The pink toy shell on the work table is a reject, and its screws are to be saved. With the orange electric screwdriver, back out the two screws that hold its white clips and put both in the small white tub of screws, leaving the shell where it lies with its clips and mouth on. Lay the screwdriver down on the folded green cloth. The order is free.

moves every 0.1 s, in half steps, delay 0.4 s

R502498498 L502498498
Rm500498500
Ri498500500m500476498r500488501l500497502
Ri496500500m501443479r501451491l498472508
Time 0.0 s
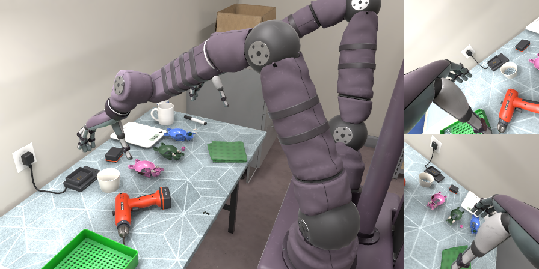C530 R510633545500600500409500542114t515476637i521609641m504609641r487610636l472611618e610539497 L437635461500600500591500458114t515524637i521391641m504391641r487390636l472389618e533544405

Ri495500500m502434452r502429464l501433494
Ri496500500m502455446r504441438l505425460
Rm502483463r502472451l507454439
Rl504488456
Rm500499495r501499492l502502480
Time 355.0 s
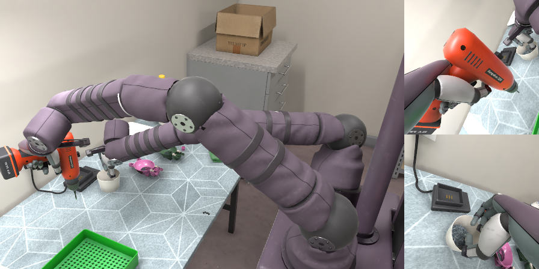C530 R418692509500600500447500585008t516525621i516560623m506535580r491532570l478532563e519612457 L395644441477597503550514414000t553449626i518476603m505474573r492477567l481479573e499563385

hold
hold
R504484499t499490501i499511500
R504468499t500484508i498522513
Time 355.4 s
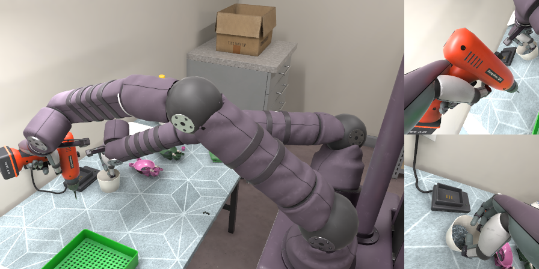C530 R418692509500600500447500585008t516525621i516560623m506535580r491532570l478532563e519612457 L395644441477597503550514414000t553449626i518476603m505474573r492477567l481479573e499563385

R508442501t500476516i499527517
R515420504t503469516i501525513
R528398511500502500500t501478509i501518505
R543384517500504500500t499488502
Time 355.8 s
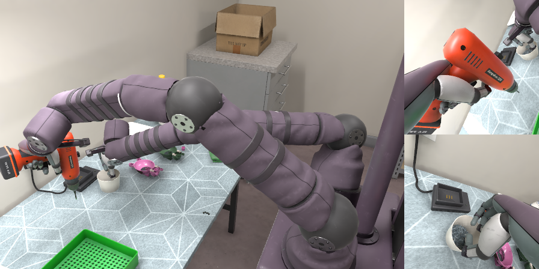C530 R418692509500600500447500585011t515522621i516562623m506535580r491532570l478532563e519612457 L395644441477597503550514414000t553449626i518476603m505474573r492477567l481479573e499563385

R564380526500506498500t498496500
R581382530500508498500
R593384536500508498500
R598386538500510500500
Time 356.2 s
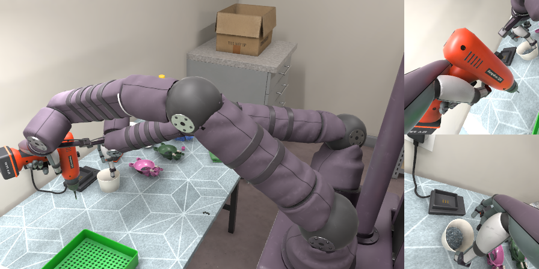C530 R419682509499600500447500585062t517488640i515595640m506535580r491532570l478532563e520604456 L395644441477597503550514414000t553449626i518476603m505474573r492477567l481479573e499563385

R600386539500510500500
R602388539500510500500
R602388539500510498500
R602388539500508498500
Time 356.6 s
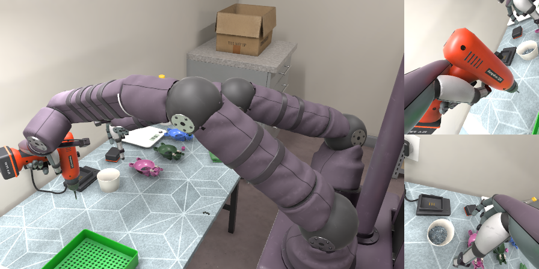C530 R429664513500600500450500586068t515485640i515599640m506535580r491532570l478532563e526586453 L395644441477597503550514414000t553449626i518476603m505474573r492477567l481479573e499563385

R602388539500508498500
R600390539500508498500
R594398538500508498500
R583410534500508498500
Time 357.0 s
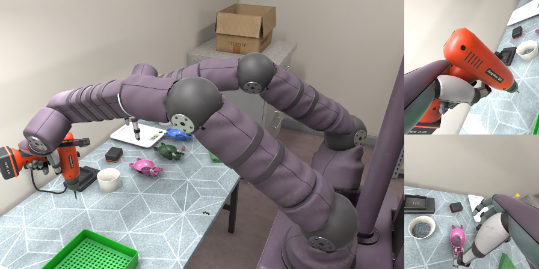C530 R444647519499600500454500589068t515484640i515599640m506535580r491532570l478532563e536570450 L395644441477597503550514414000t553449626i518476603m505474573r492477567l481479573e499563385

R566430526
R549448518500506500500
R532468510
hold
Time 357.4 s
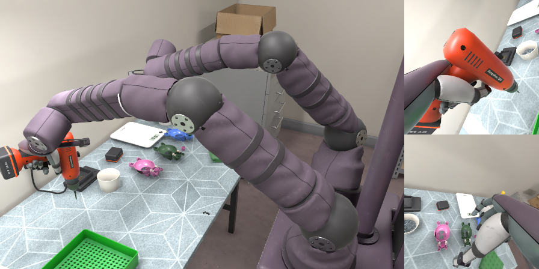C530 R459631525500600500458500591068t515484640i515599640m506535580r491532570l478532563e547557451 L395644441477597503550514414000t553449626i518476603m505474573r492477567l481479573e499563385

R508492503
hold
hold
hold
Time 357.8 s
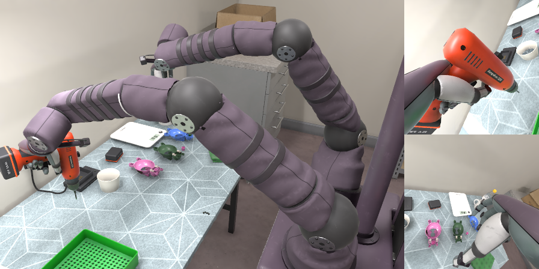C530 R467621528500600500461500592068t515484640i515599640m506535580r491532570l478532563e554551451 L395644441477597503550514414000t553449626i518476603m505474573r492477567l481479573e499563385

hold
hold
hold
hold
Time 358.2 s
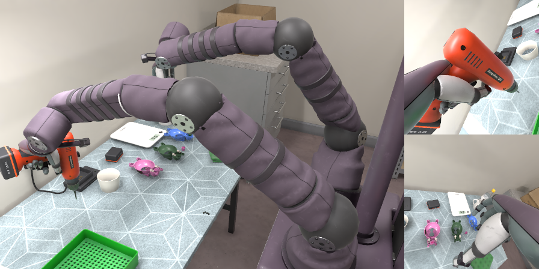C530 R468621528500600500461500592068t515484640i515599640m506535580r491532570l478532563e554551451 L395644441477597503550514414000t553449626i518476603m505474573r492477567l481479573e499563385

Rt500499500i500501500
Rt500497499i500504500
Rt500494498i500508500
Rt500492498i500508500
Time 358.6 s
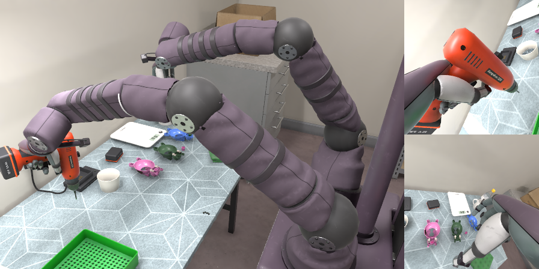C530 R468621528500600500461500592068t515484640i515599640m506535580r491532570l478532563e554551451 L395644441477597503550514414000t553449626i518476603m505474573r492477567l481479573e499563385

Ri500506500
hold
hold
hold
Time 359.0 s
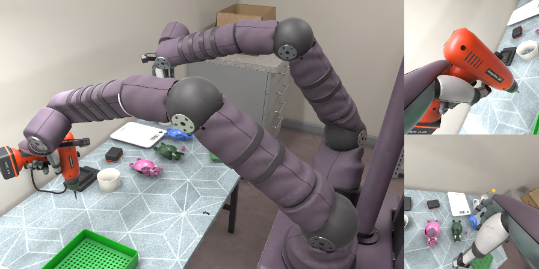C530 R468621528500600500461500592073t515482639i515604641m506535580r491532570l478532563e554551451 L395644441477597503550514414000t553449626i518476603m505474573r492477567l481479573e499563385

hold
hold
hold
hold
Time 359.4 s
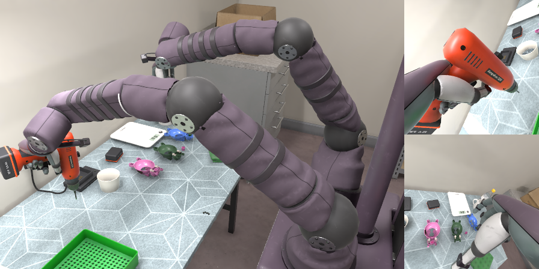C530 R468621528500600500461500592082t515475637i515610640m506535580r491532570l478532563e554551451 L395644441477597503550514414000t553449626i518476603m505474573r492477567l481479573e499563385

hold
hold
hold
hold
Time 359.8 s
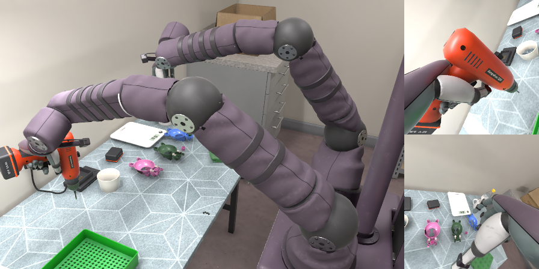C530 R468621528500600500461500592082t515475637i515610640m506535580r491532570l478532563e554551451 L395644441477597503550514414000t553449626i518476603m505474573r492477567l481479573e499563385

hold
hold
hold
hold
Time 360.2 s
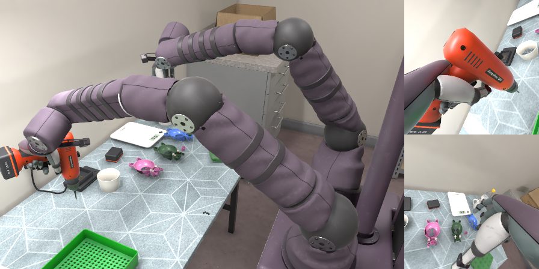C530 R468621528500600500461500592082t515475637i515610640m506535580r491532570l478532563e554551451 L395644441477597503550514414000t553449626i518476603m505474573r492477567l481479573e499563385

hold
hold
hold
hold
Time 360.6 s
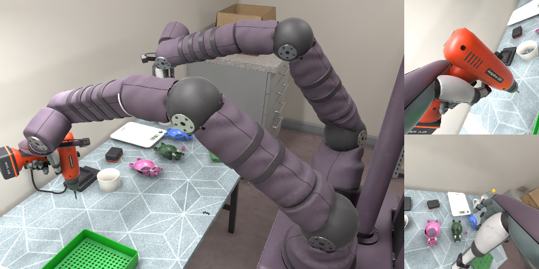C530 R468621528500600500461500592082t515475637i515610640m506535580r491532570l478532563e554551451 L395644441477597503550514414000t553449626i518476603m505474573r492477567l481479573e499563385

hold
hold
hold
hold
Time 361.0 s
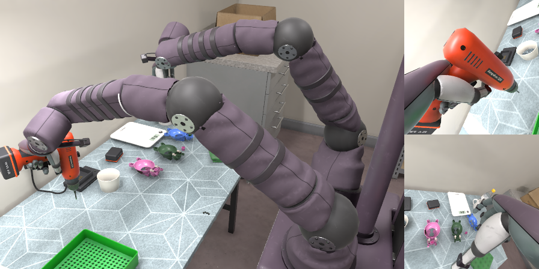C530 R468621528500600500461500592082t515475637i515610640m506535580r491532570l478532563e554551451 L395644441477597503550514414000t553449626i518476603m505474573r492477567l481479573e499563385

hold
Rt500507502i500491500 L509494505501504504500
Rt500504501i500495501 L518496512503508510500
Rt500519506i500479502m500500497r500501497l500500498 L531498522507516519500
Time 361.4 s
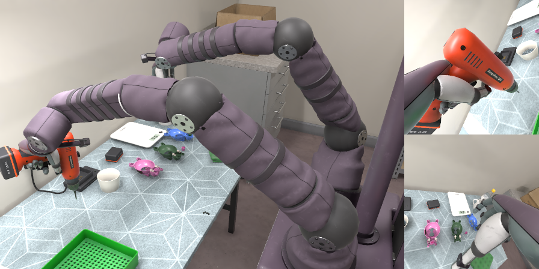C530 R468621528500600500461500592082t515475637i515610640m506535580r491532570l478532563e554551451 L395644441477597503550514414000t553449626i518476603m505474573r492477567l481479573e499563385

Rt500505501i500497500m500500499r500501500l500499500 L545502533508524527500
Rt500518503i500485500m500500498r500500498l500500498 L556506543511532537500
Rt500496498i500506498m500500502r500499502l500500501 L567508550512538545500
Rt500502501i500493500m501500500r500499500l500501500 L574510555514542549500
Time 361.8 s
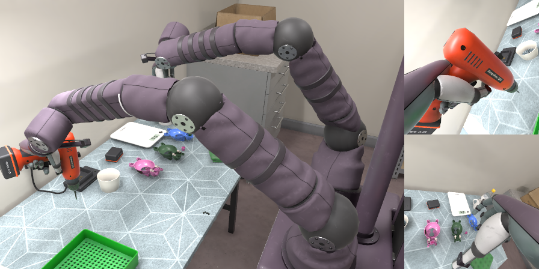C530 R468621528500600500461500592074t515480639i515603641m506535580r491532570l478532563e554551451 L395644442476597503548515414000t553449626i518476603m505474573r492477567l481479573e499563385

Rt500489497i500508499m500500502r500500502l500500501 L576510557515544553500
Rt500495498l500500501 L574508557515544553500
L572506557515544553500
L570504555517544554500
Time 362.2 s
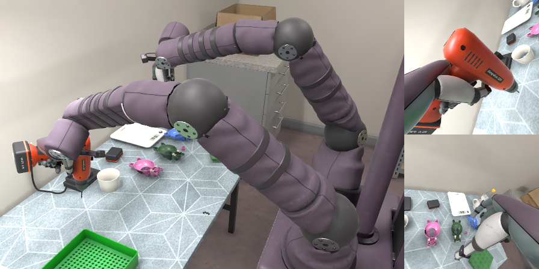C530 R468621528500600500461500592053t515495643i515591642m506535578r491532569l478532561e554551451 L401646448461591512532526409000t553449626i518476603m505474573r492477567l481479573e500561375

L570504555517546554500
L568506556517546554500
L566506556517546554500
L566508556517546552500
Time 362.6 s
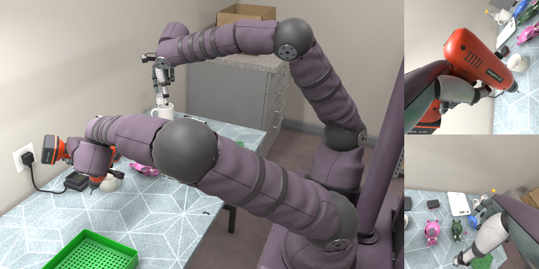C530 R468621528500600500461500592067t515485640i515599641m506535580r491532570l478532563e554551451 L411649457442576529502536407000t553449626i518476603m505474573r492477567l481479573e495571356

L566510556517544552500
L564512556517544552500
L564514558517544552500
L562514558515544553500
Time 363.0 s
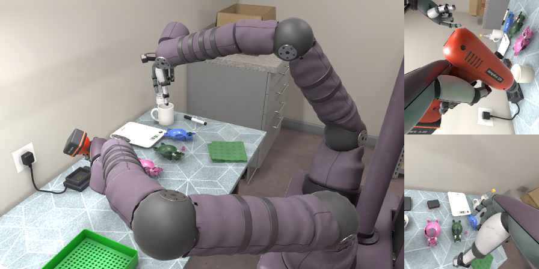C530 R468621528500600500461500592067t515485639i515599641m506535580r491532571l478532563e554551451 L421650467432555549469539413000t553449626i518476603m505474573r492477567l481479573e489595341

R504498499 L562516558515544553500
R503498490 L560516557513544553500
R499496478 L560516559513544551500
R494496454 L558516559513544551500
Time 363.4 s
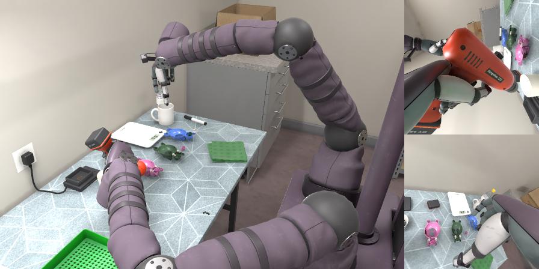C530 R468621528500600500461500592067t515485639i515599641m506535580r491532571l478532563e554551451 L430651477434530568440533427000t553449626i518476603m505474573r492477567l481479573e486623337

R491494433 L558516561513544551500e505584586
R486492407 L554514558512542547500
R484490389 L549510552510538543500
R482490379 L540506541506528533500
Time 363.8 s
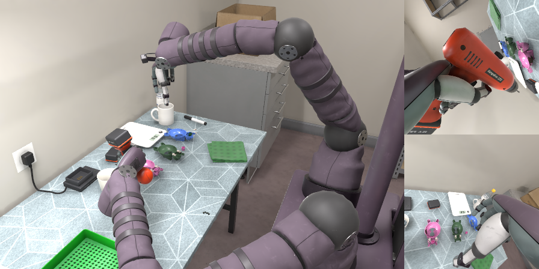C530 R468621527500600500461500592067t515485639i515599641m506535580r491532571l478532563e555551450 L439652486446507584418517446000t554449626i518476603m505474573r492477567l481479573e489650343

R481490373e510518434 L528504531503520524500
R481494373 L518500518502512514500
R479498374
R481502384
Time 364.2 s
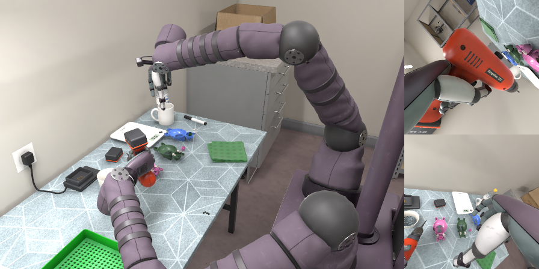C530 R465620515500600500461500592067t515485639i515599641m506535580r491532571l478532563e556551444 L449654495466488593406497466000t554449626i518476603m505474573r492477567l481479573e490662355

R485506397 L502496502496502501500
R489508419 L502496502
R492508442
R495506464
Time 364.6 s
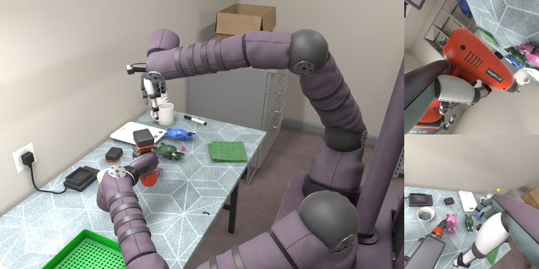C530 R462619496500600500461500592067t515485639i515599641m506535580r491532571l478532563e558554434 L452655499476482596404487474000t554449626i518476603m505474573r492477567l481479573e490664361

L502496502496500499500
hold
R504498499
hold
